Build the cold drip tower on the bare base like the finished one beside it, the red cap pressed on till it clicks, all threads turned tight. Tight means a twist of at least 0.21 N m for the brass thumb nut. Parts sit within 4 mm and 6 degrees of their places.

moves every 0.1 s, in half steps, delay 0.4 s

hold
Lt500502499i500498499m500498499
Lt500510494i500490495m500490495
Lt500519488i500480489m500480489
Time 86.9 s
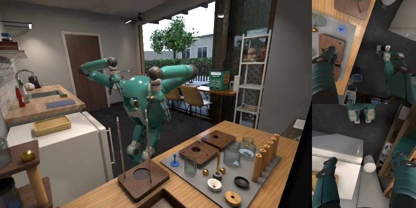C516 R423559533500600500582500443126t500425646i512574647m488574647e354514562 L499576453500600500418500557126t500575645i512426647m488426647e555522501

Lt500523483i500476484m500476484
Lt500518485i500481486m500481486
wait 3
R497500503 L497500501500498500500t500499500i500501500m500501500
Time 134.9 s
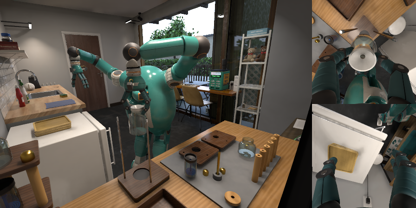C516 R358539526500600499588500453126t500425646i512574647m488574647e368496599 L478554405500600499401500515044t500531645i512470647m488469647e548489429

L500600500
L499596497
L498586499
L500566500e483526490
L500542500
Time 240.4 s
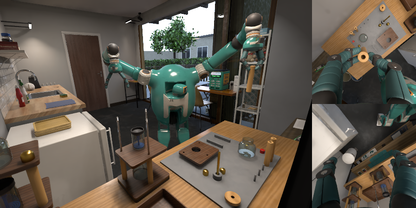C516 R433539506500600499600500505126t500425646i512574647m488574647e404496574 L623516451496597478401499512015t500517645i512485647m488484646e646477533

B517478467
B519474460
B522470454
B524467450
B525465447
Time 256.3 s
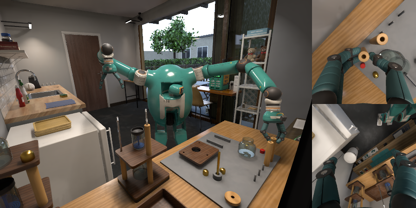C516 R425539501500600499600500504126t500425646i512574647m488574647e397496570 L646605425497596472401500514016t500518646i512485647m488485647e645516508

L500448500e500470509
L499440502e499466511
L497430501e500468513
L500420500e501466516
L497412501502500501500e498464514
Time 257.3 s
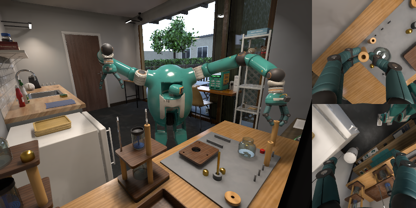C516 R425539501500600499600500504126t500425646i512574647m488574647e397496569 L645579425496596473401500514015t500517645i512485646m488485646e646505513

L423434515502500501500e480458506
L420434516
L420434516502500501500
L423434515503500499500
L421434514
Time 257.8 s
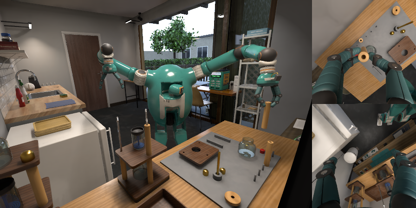C516 R425539501500600499600500504126t500425646i512574647m488574647e397496570 L631556428497596473401500514015t500517645i512485646m488485646e643494517

L421436514502500501500
L423434515504500502500e460464495
L423434515e457462493
L424436516e458468496
L430444514e459472494
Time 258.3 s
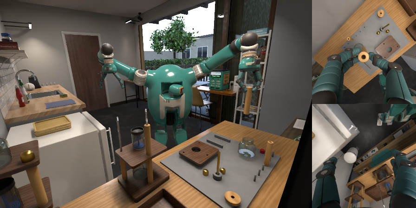C516 R425539501500600499600500504126t500425646i512574647m488574647e397496570 L609538432497597475401501513015t500517645i512485646m488485646e636484517

L442452511502500501500
L459464507
L478482505
L490492502
hold
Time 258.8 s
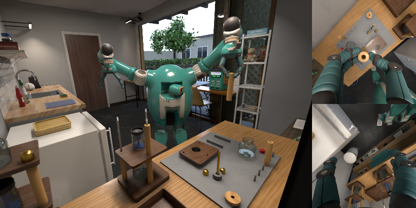C516 R425539501500600499600500504126t500425646i512574647m488574647e396496569 L588520436497597476401500513015t500517645i512485646m488485646e625475516

hold
hold
B501498497
B504494490
B509488480
B514482468
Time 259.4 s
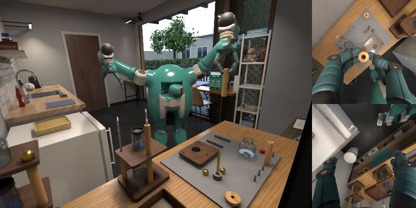C516 R425539501500600499600500504126t500425646i512574647m488574647e396496570 L584517437496597477401500513015t500517645i512485646m488485646e621473515

B517477459
B520472451
B523468445
B524465441
B525464439
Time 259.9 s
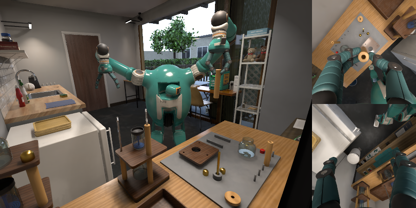C516 R414539504500600499600500497126t500425646i512574647m488574647e392496574 L568517428494597477402499521015t500517645i512485646m488485646e613473506

B525464438
B524465440
B522467444
B520471450
B517476458
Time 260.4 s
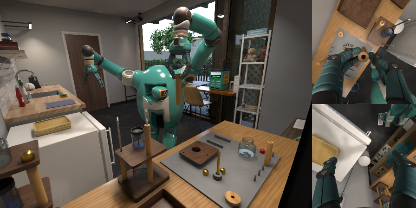C516 R384539518500600499597500475126t500425646i512574647m488574647e378496590 L517517410490597479409500542015t500517645i512485646m488485646e580473477

B514481466
B510487476
B505493487
hold
hold
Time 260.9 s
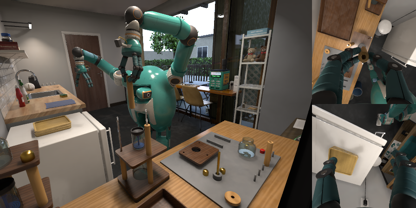C516 R360539535500600499590500457126t500425646i512574647m488574647e369496608 L470517404486597481419500558015t500517645i512485646m488485646e542473457

hold
hold
hold
hold
hold
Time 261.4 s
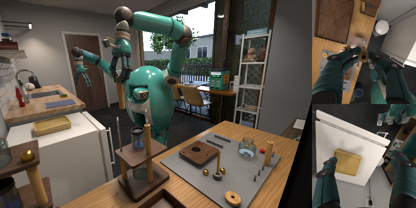C516 R358539539500600499589500454126t500425646i512574647m488574647e367496613 L463517404485597482421500561015t500517645i512485646m488485646e534473453

hold
hold
hold
hold
hold
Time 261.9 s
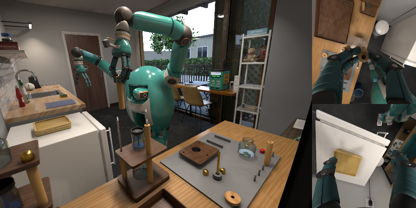C516 R357539539500600499589500454126t500425646i512574647m488574647e367496613 L463517404485597482421499561015t500517645i512485646m488485646e534473453

hold
L490506489497500501500
L479512479
L477518478497500501500t500490496i500507498m500506498
L482522483497500501500
L490522489
L497520497
L500512500
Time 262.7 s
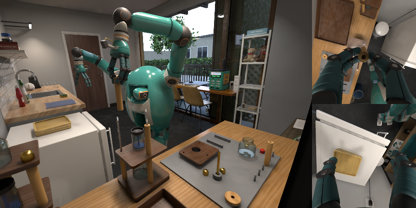C516 R357539539500600499589500454126t500425646i512574647m488574647e367496613 L461518401485597481421500561015t500517645i512485646m488485646e532474452

hold
hold
L500500500496500498500
L500500500497500497500
L500504500499500497500
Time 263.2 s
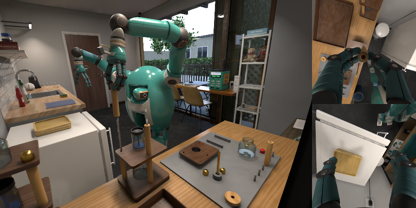C516 R357539539500600499589500454126t500425646i512574647m488574647e367496613 L458523399485597480421500561015t500517645i512485647m488485647e530476450

L500510500
L500512500
L498512499
L496510494503500497500
L493510490504500495500
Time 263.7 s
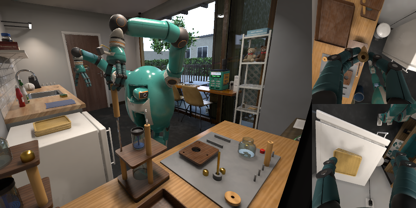C516 R357539539500600499589500454126t500425646i512574647m488574647e367496613 L458524399486597478421502561015t500517645i512485647m488485647e529475451

L494516495503500497500
L496518498
L500510500
hold
hold
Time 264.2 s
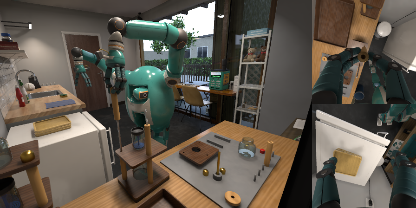C516 R357539539500600499589500454126t500425646i512574647m488574647e367496613 L457527398488597480421503561015t500517645i512485647m488485647e527477449

hold
L503522503497500501500
L506546507497500503500
L506564505497500503500e525510494
L505572504497500503500e516508494
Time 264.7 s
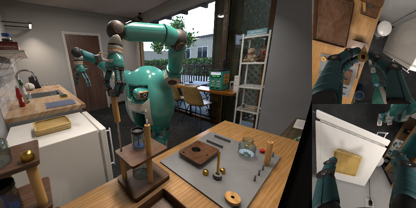C516 R357539539500600499589500454126t500425646i512574647m488574647e367496613 L457529397488597480421503561015t500517645i512485647m488485647e527478449

L502578501
L500578500
L500568500
L501564498
L501548498
